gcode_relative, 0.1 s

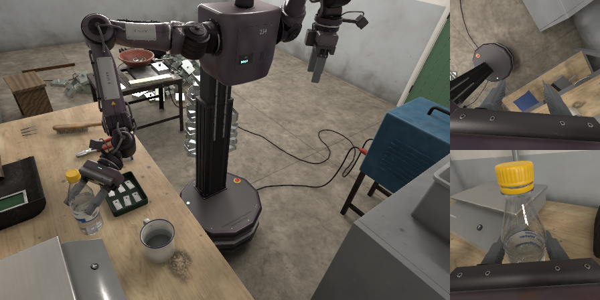R 347 -729 109, 50 -80 -33, -85 -53 0, 61. L 469 -57 395, 0 -1 -100, 77 -64 0, 66. Camera 951 -723 718, -62 47 -63, 57 82 6

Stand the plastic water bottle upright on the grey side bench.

T1 G91 G1 X0.0 Y0.0 Z0.0 A0.0 B0.0 C0.0 S59.3
